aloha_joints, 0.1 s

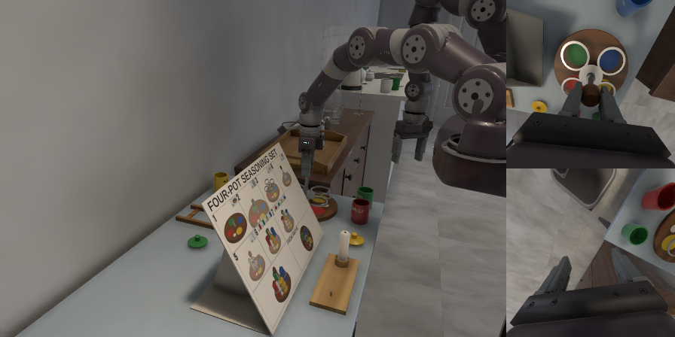R joints 17 19 39 129 1 -8 25, 258 -251 172, 0 0 -100, 68 73 0, 76. L joints -28 64 15 56 0 44 -138, 520 -51 135, -1 1 -100, 24 -97 -1, 33. Torso joints 844. Base. Camera 60 983 582, 51 -78 -37, -84 -55 1
[-0.483, 1.122, 0.268, 0.984, -0.007, 0.774, -2.406, 0.35, 0.303, 0.338, 0.687, 2.249, 0.011, -0.136, 0.432, 0.81, 0.844, 0.000, 0.000, 0.000]

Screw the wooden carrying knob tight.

[-0.484, 1.119, 0.270, 0.984, 0.000, 0.771, -2.855, 0.46, 0.305, 0.339, 0.688, 2.249, 0.010, -0.137, 0.432, 0.81, 0.844, 0.000, 0.000, 0.000]
